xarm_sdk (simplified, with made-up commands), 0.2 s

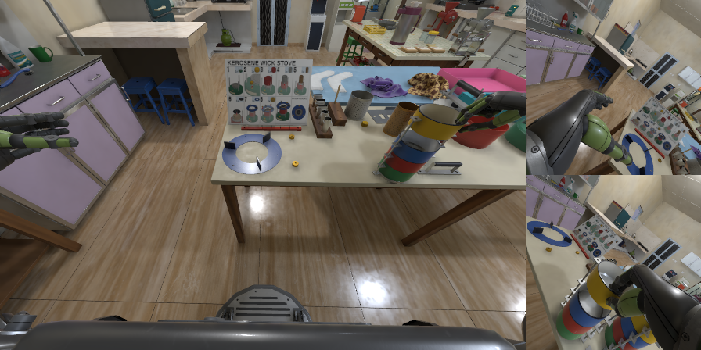R 528 -558 252, 29 21 -93, 76 54 36, 0, tips 15 42 123, 24 54 125, 6 54 125, -10 43 56, -22 42 50. L 370 377 348, 69 -65 -32, -68 -74 4, 96, tips 15 12 123, 21 -106 124, 4 -106 125, -13 -107 122, -28 -104 102. Base. Camera 98 0 541, 65 1 -76, 1 -100 0
right.set_servo_cartesian([528.3, -558.5, 251.7, 159.0, -0.5, 125.2])
right.set_gripper_position(0)
right.move_thumb(15.5, 42.4, 123.3)
right.move_index(23.7, 53.6, 125.4)
right.move_middle(6.5, 53.6, 125.3)
right.move_ring(-10.5, 43.2, 55.6)
right.move_little(-22.0, 42.0, 50.4)
left.set_servo_cartesian([369.8, 376.6, 347.9, 173.4, -71.5, -36.3])
left.set_gripper_position(850)
left.move_thumb(15.0, 12.0, 123.1)
left.move_index(21.1, -105.6, 124.2)
left.move_middle(3.9, -106.2, 125.3)
left.move_ring(-12.6, -106.9, 121.5)
left.move_little(-28.2, -104.4, 102.2)
base.move(0.0, 0.0, 0.0)

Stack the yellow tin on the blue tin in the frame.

right.set_servo_cartesian([528.8, -558.5, 243.8, 158.9, -0.5, 125.2])
right.move_thumb(23.3, 85.5, 94.3)
right.move_index(16.9, 26.7, 110.2)
right.move_middle(3.8, 27.8, 107.3)
right.move_ring(-10.7, 43.5, 55.4)
right.move_little(-21.6, 42.0, 50.3)
left.set_servo_cartesian([369.8, 376.9, 347.8, 173.4, -71.5, -36.3])
